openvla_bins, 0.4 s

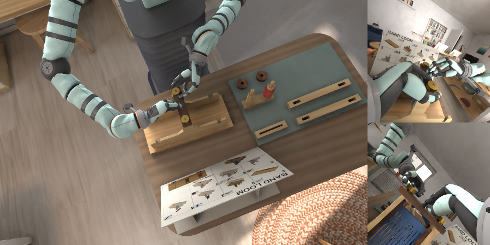R -24 -54 959, 74 -5 67, 57 -48 -67, 0, tips 10 44 101, 18 44 106, 3 49 109. L -23 -113 968, -78 56 27, -47 -82 31, 22, tips 13 -15 105, 13 -63 105, 6 -36 62. Base. Camera 1117, -10 -30 -95

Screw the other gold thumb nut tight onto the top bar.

128 128 128 128 128 128 0 128 128 128 128 128 128 128 128 128 128 128 128 129 132 140 69 128 128 128 128 128 128 128 128 128 128 128 128
